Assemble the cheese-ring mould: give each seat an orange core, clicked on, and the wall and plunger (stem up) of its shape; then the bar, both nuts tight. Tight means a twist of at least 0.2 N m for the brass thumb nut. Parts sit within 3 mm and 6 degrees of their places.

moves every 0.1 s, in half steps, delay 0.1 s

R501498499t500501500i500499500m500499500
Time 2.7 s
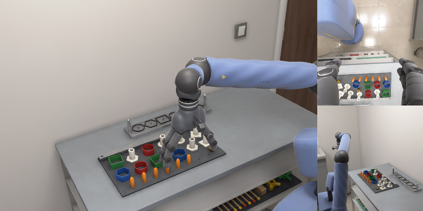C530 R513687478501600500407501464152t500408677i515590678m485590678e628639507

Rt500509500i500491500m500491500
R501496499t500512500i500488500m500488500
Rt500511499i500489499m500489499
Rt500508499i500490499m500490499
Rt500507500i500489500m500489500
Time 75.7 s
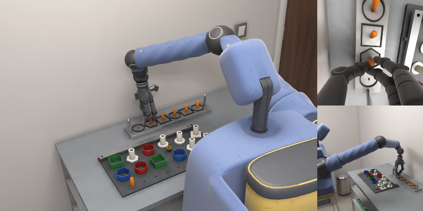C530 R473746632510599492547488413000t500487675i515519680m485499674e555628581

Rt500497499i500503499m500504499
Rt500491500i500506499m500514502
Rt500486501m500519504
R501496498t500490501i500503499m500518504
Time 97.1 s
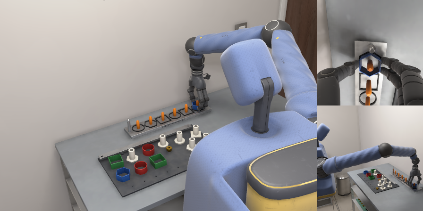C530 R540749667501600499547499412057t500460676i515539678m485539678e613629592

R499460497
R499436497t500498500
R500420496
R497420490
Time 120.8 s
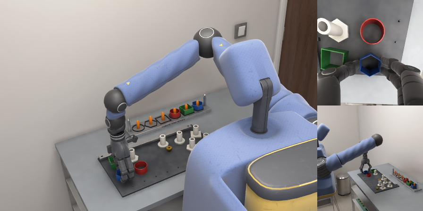C530 R447751533501600500547499412051t500463676i515537678m485537678e541627573

R501466498
R501446507e517464496
R507434520
R515438549
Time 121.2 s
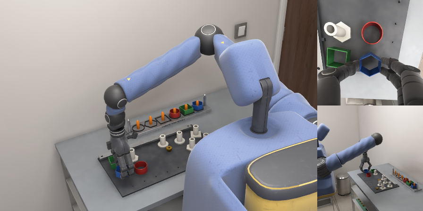C530 R448743535500600500547500412051t500463676i515536678m485537678e544619572

R523452576
R529470594
R531482599
R530490601e546496519
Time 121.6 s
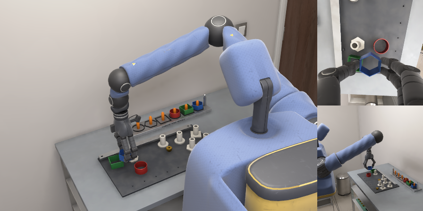C530 R453734552501600499547499412051t500463676i515536678m485537678e556616576

R529494600e542496515
R529496600e537500515
R530496603e535504514
R529494600e532504513
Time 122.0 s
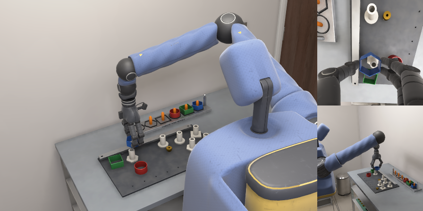C530 R459733574501600499547499412051t500463676i515536678m485537678e565615580

R530494601e526504511
R529494600e522504509
R530496601e517506507
R530494601
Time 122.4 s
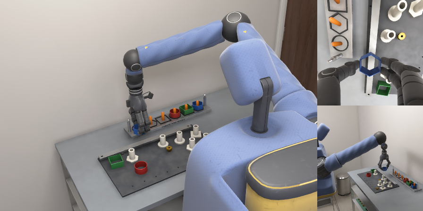C530 R466732597501600499547499412051t500463676i515536678m485537678e570615582

R530492601500500500500
R529494600
R527496597
R526498584
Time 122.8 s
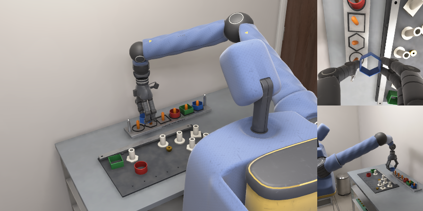C530 R472731619500600498547498412051t500463676i515536678m485537678e572617583

R521502567
R512512539
R504520517
R499514502
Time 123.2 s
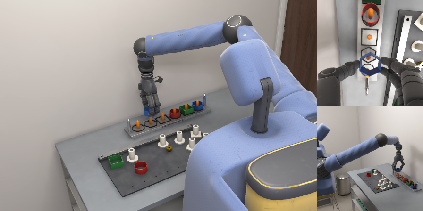C530 R476733632500600498547498412051t500463676i515536678m485537678e571620584

R499504497503500499500
hold
hold
hold
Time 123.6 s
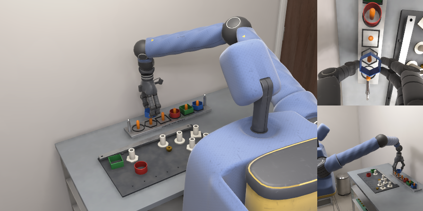C530 R476735632501600499547499412051t500463676i515536678m485537678e571621584

hold
hold
R497496497
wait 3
R499512497
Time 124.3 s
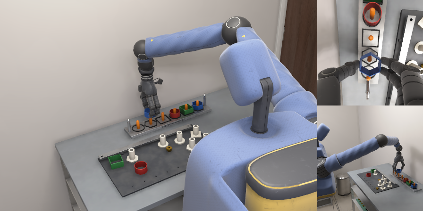C530 R476735632501600499547499412051t500463676i515536678m485537678e571621584

R498526499
R500542500e491526507
R500548500
R499540497
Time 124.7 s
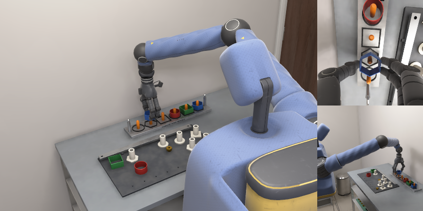C530 R476742632501600499547498412051t500463676i515536678m485537678e570625585

R497528497
R499516497
R501510498
hold
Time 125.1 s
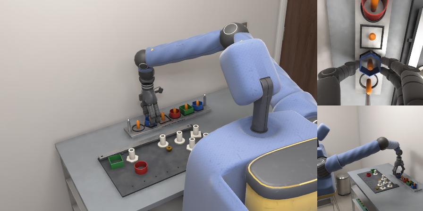C530 R476748632501600499547498412051t500463676i515536678m485537678e569628586

hold
R499498497
hold
Rt500507499i500494499m500494499
Rt500502500i500498500m500498500
R499500497t500499500i500501500m500501500
Rt500498500i500502500m500502500
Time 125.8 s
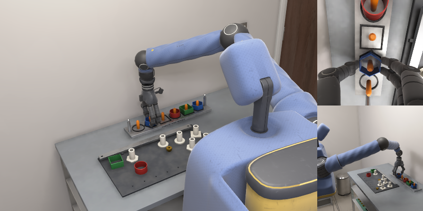C530 R476748632501600499547499412053t500462677i515537678m485537678e570628586

Rt500497500i500503500m500503500
Rt500496500i500504500m500504500
R499494497t500495500i500504500m500504500
R500480496
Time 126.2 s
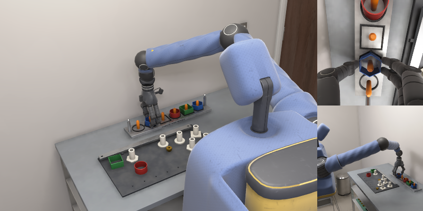C530 R476749632501600499547499412060t500458677i515540678m485540678e569628586

R500464496t500498500i500502500m500502500
R499444491500502500500
R497434481500504500500
R494448457500506500500
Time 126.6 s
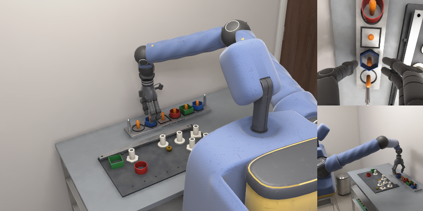C530 R475739631501600499546499411064t500456676i515542678m485543678e571622585

R492470430500508500500
R488488407500510500500e515490500
R486494395500510500500e511492500
R484496390498510499500e506498500
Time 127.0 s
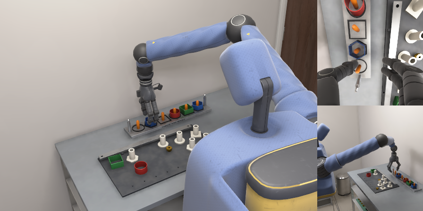C530 R474735613500600500540500408064t500456676i515543678m485543678e575618584

R487496389498512499500e504502502
R487496389498514499500e500502500
R486494391498514499500e496504500
R486496391500514500500e489506500
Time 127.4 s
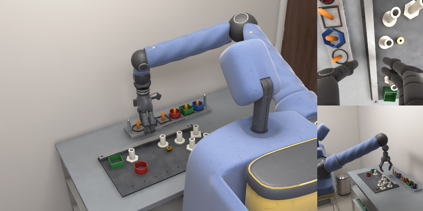C530 R471735592500600500532500405064t500456676i515543678m485543678e576617584

R485496388500512500500e481484488
R485496388498512499500e474466479
R485496388498512499500e470480484
R486496391498512499500e471496491
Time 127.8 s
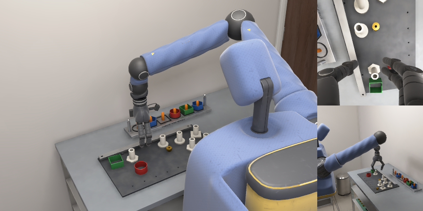C530 R468734566500600501521501402064t500456676i515543678m485543678e571612580

R487498393497510501500e471504492
R489498405497508501500
R490502423498506499500
R492512449
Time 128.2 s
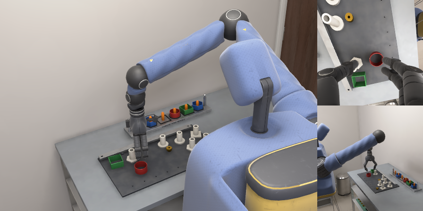C530 R466734546500600501515501401064t500456676i515543678m485543678e564612578

R495520474
R499514491
hold
hold
